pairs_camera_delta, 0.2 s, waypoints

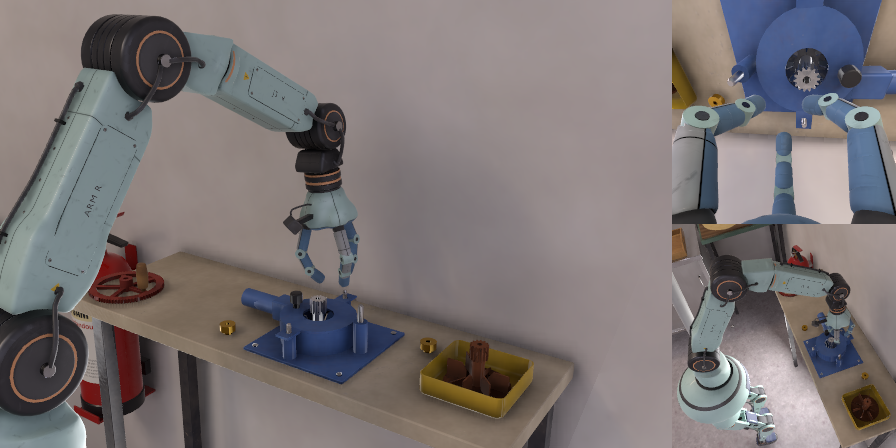R 1 83 1255, 13 95 29, -38 -22 90, 42, tips 0 -29 147, 25 14 147, -25 14 147. Base. Camera 606, 0 -95 -32

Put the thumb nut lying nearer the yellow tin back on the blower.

position x=+102 y=+23 z=-24 rotation rx=-0.9 ry=-42.1 rz=-8.5 grip=-1 index index_x=+0 index_y=+0 index_z=+0 middle middle_x=+0 middle_y=+0 middle_z=+0 | base forward=+0 left=+0 turn_left=+0.0
